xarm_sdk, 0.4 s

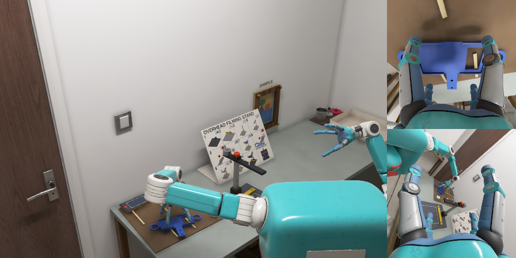R 391 -106 405, -28 96 -7, 96 28 1, 126, tips 0 -73 123, 72 0 123, 0 72 123, -72 0 123. L 355 542 52, -12 -2 -99, 88 -46 -10, 126, tips 0 73 123, 73 0 123, 0 -72 123, -73 0 123. Base. Camera -1064 450 1253, 88 0 -47, -1 -100 -3
right.set_servo_cartesian([391.0, -105.7, 404.6, 173.0, -86.0, 113.4])
right.set_gripper_position(850)
right.move_thumb(0.0, -72.5, 123.2)
right.move_index(72.4, 0.0, 123.3)
right.move_middle(0.0, 72.4, 123.3)
right.move_ring(-72.4, 0.0, 123.3)
left.set_servo_cartesian([355.5, 542.0, 52.2, -174.5, 4.1, 62.7])
left.set_gripper_position(850)
left.move_thumb(0.0, 73.2, 123.3)
left.move_index(73.1, 0.0, 123.3)
left.move_middle(0.0, -72.3, 123.4)
left.move_ring(-72.9, 0.0, 123.3)
base.move(0.0, 0.0, 0.0)

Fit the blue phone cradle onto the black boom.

right.set_servo_cartesian([390.9, -105.8, 404.6, 172.2, -86.0, 114.2])
left.set_servo_cartesian([354.9, 541.6, 50.7, -174.3, 4.4, 62.9])
left.move_thumb(0.0, 73.1, 123.3)
left.move_index(73.0, 0.0, 123.4)
left.move_middle(0.0, -72.2, 123.5)
left.move_ring(-72.2, 0.0, 123.3)
base.move(-0.1, 0.0, 0.0)
